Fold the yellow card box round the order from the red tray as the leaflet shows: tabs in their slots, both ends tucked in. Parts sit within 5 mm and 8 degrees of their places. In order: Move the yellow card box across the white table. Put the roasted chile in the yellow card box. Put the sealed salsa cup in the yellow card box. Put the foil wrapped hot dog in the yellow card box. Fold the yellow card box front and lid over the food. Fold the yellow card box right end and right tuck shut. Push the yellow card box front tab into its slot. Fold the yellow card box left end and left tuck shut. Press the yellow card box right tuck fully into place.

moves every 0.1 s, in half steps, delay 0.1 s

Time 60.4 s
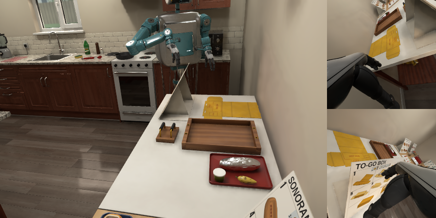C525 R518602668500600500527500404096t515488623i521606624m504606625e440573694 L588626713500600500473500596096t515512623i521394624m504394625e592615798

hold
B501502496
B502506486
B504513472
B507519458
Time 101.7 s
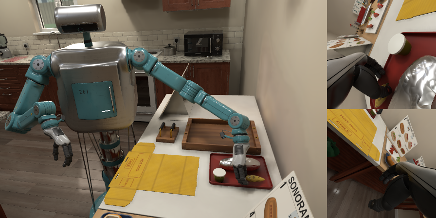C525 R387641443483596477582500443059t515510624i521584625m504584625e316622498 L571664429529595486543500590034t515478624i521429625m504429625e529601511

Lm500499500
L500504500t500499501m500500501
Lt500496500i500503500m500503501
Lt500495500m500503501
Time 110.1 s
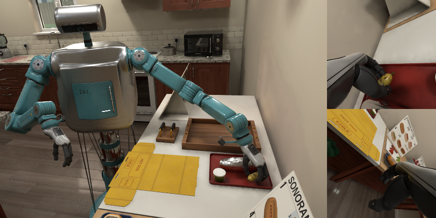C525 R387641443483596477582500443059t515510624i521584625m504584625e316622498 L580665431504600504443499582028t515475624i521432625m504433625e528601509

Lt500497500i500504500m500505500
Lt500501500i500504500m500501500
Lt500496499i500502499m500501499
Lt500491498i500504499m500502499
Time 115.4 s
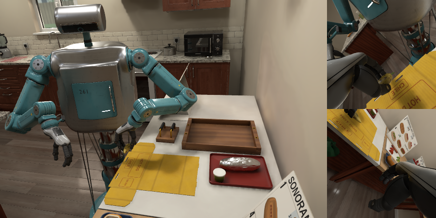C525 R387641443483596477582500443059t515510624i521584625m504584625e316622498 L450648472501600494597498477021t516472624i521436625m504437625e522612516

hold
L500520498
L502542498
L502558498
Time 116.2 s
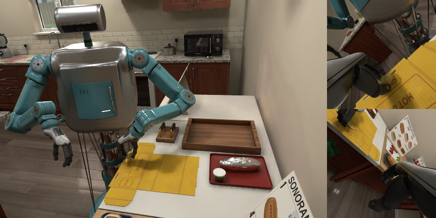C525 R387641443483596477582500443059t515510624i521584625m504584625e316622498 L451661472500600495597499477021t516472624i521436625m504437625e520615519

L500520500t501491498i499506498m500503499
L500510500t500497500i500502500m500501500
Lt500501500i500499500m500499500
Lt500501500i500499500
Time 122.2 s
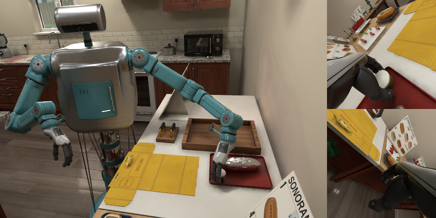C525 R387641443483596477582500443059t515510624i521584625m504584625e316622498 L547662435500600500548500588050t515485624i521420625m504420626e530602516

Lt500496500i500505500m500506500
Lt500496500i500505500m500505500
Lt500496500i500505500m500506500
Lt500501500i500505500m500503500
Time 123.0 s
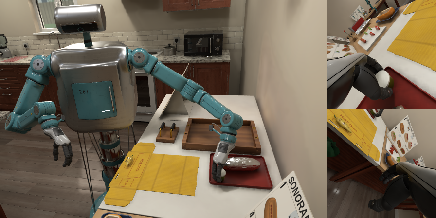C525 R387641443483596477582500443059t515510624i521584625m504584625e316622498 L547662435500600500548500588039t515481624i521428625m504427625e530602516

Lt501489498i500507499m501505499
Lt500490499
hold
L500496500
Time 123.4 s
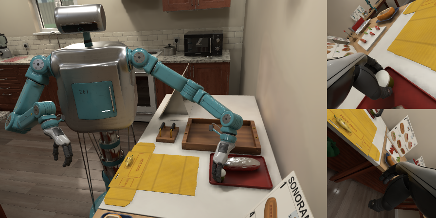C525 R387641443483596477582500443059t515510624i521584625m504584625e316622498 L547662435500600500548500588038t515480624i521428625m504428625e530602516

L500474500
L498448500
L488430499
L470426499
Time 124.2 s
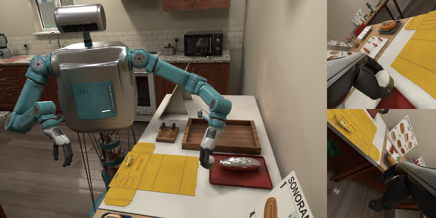C525 R387641443483596477582500443059t515510624i521584625m504584625e316622498 L530645435501600500547499588038t515481624i521428625m504428625e535596525

L396500501
L396500499500498502500
L394500499
L394500499t502489498m500504499
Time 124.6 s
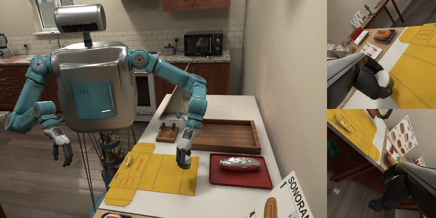C525 R387641443483596477582500443059t515510624i521584625m504584625e316622498 L508645435500600500547500589038t515481624i521428625m504428625e534599526

L394500499
L396500499
L396500499
L396500499
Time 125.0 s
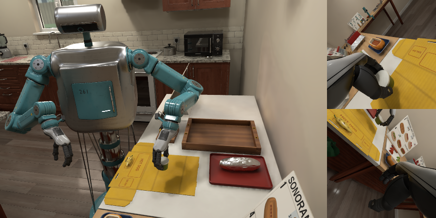C525 R387641443483596477582500443059t515510624i521584625m504584625e316622498 L485645436500600500546500589037t516480624i521428625m504428625e528606521

L394498499
L396500499
L398500499
L406500500
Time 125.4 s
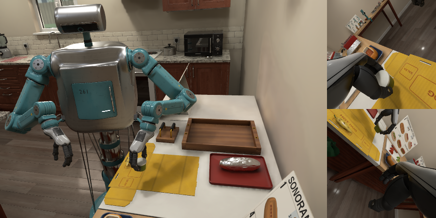C525 R387641443483596477582500443059t515510624i521584625m504584625e316622498 L463645436500600500546500589037t516480624i521428625m504428625e518615513

L426498500
L448498500
L472500500
hold
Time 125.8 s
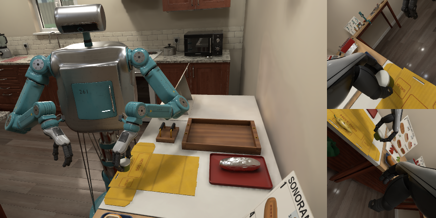C525 R387641443483596477582500443059t515510624i521584625m504584625e316622498 L451645437500600500546500589037t516480624i521428625m504428625e510619508

hold
hold
L500520502t500490498
L500542502
L500558504
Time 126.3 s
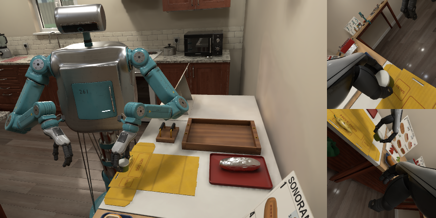C525 R387641443483596477582500443059t515510624i521584625m504584625e316622498 L451647437500600500546500589037t516480624i521428625m504428625e510619509

L500562502500498500500
L500552502
L500538500
L500526500
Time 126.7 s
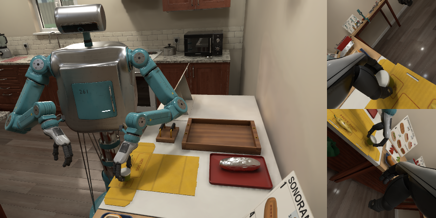C525 R387641443483596477582500443059t515510624i521584625m504584625e316622498 L451659437500600500546500589038t516480624i521428625m504428625e509622513

L500518500t500492499i500505499m500503499
L500510500t500497500i500502500m500501500
Lt500501500i500499500m500499500
Lt500501500
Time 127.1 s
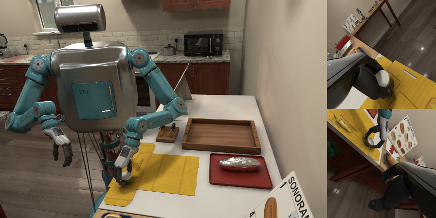C525 R387641443483596477582500443059t515510624i521584625m504584625e316622498 L451663437500600500546500589038t516481624i522428625m504428625e508623514

Lt500502500i500498500m500498500
Lt500502500i500497500m500497500
Lt500505500i500494500m500493500
Lt500507500i500491500m500491500
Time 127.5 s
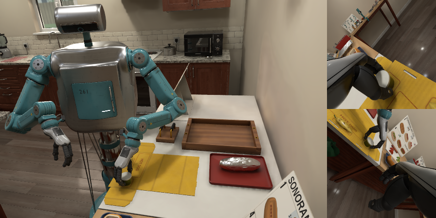C525 R387641443483596477582500443059t515510624i521584625m504584625e316622498 L451663437500600500546500589044t516484624i522424625m504424626e508623514

hold
hold
Li499499500
hold
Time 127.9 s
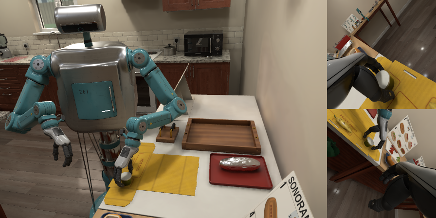C525 R387641443483596477582500443059t515510624i521584625m504584625e316622498 L451663437500600500546500589059t516490624i521416626m504416626e508623514

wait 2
L500472500
L502444500t500503500i500497500m500497500
L514424497t500508500i500492500m500492500
L533424495502498500500
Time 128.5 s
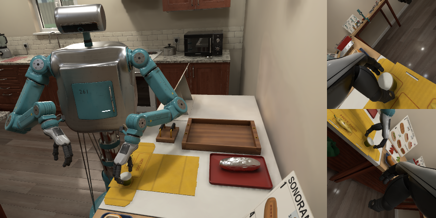C525 R387641443483596477582500443059t515510624i521584625m504584625e316622498 L451657437500600500546500589060t516491624i521416626m504416626e509622513

L563442491504494498500
L589468490506492499500
L605486487506492499500
L610494485506492499500
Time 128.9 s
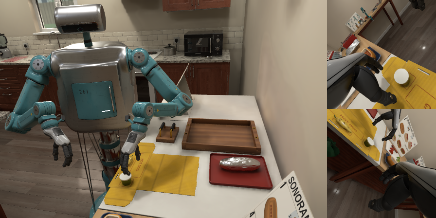C525 R387641443483596477582500443059t515510624i521584625m504584625e316622498 L463645435501600502543498590074t516498625i521409626m504409626e517615511

L610496485506490499500
L609496487506490499500
L609498491506490499500
L609498495506490499500
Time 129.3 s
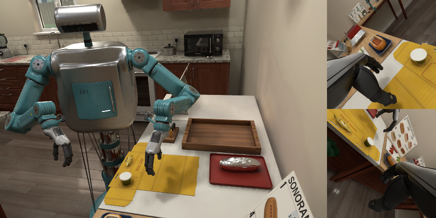C525 R387641443483596477582500443059t515510624i521584625m504584625e316622498 L490644432501600507536493593075t515498624i521409626m504409626e527605516

L610496499504490496500
L610496503504492496500
L610498509506492499500
L609498513506490499500
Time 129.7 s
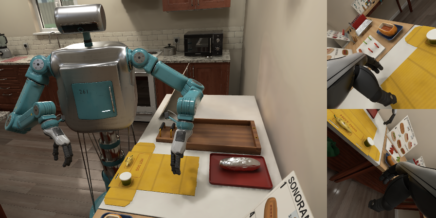C525 R387641443483596477582500443059t515510624i521584625m504584625e316622498 L513643431502599511530489595075t515498624i521409626m504409626e532599519

L609496519506490497500
L607496521506490497500
L606496525504490498500
L606496529504492498500
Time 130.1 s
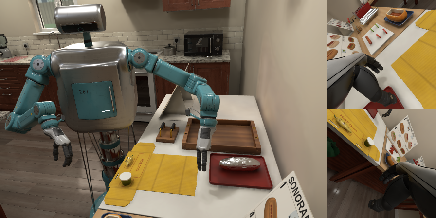C525 R387641443483596477582500443059t515510624i521584625m504584625e316622498 L536642435502599516522484596075t515498624i521409626m504409626e536593521

L603496535506492497500
L601494539506490497500
L597494540506490497500
L591496540506492497500
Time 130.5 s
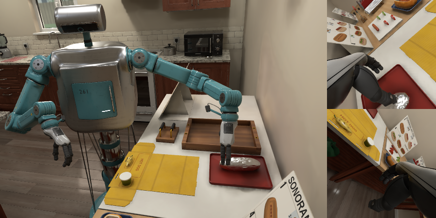C525 R387641443483596477582500443059t515510624i521584625m504584625e316622498 L555641441502598519517481597075t515498624i521409626m504409626e537590522

L571498534504494498500
L550498524502496498500
L527498512502498498500
hold
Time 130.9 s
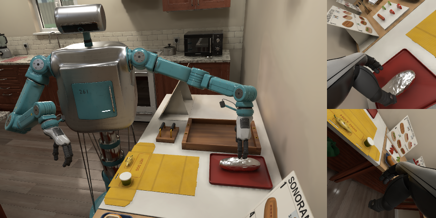C525 R387641443483596477582500443059t515510624i521584625m504584625e316622498 L571641448502598522512478597075t515498624i521409626m504409626e538587520

hold
hold
L500520500
L500542500
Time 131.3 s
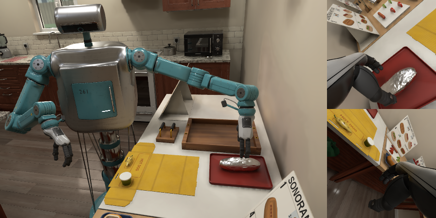C525 R387641443483596477582500443059t515510624i521584625m504584625e316622498 L572641448503597523512477597075t515498624i521409626m504409626e538588519

L498562500
L500568498
L500564500
L500552500
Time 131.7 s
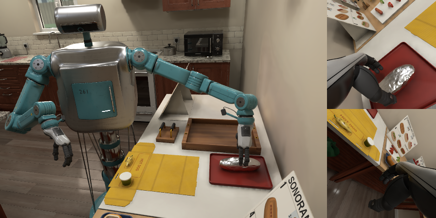C525 R387641443483596477582500443059t515510624i521584625m504584625e316622498 L572652448502597523512477597075t515498624i521409626m504409626e535592517

L500540500
L500530500
L498516500
hold
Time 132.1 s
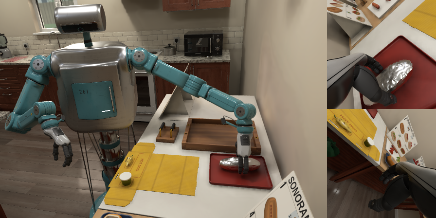C525 R387641443483596477582500443059t515510624i521584625m504584625e316622498 L572661448502597523512477597075t515498624i521409626m504409626e533595514

hold
L502500500t500497500i500502500m500503500
Lt500495500i500504500m500505500
Li500504500
